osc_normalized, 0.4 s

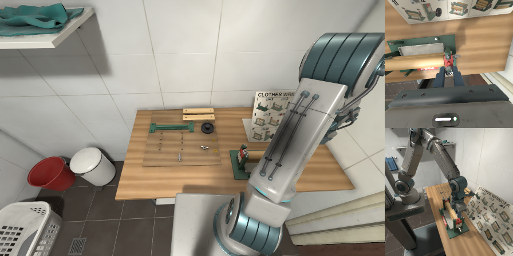R 378 -342 974, 0 0 -100, 3 -100 0, 19. Base. Camera -1 151 1567, 62 1 -78, 2 -100 0

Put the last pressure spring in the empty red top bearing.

[0.000, -0.002, -0.110, 0.000, 0.000, 0.000, 1.00, 0.000, 0.000, 0.000]
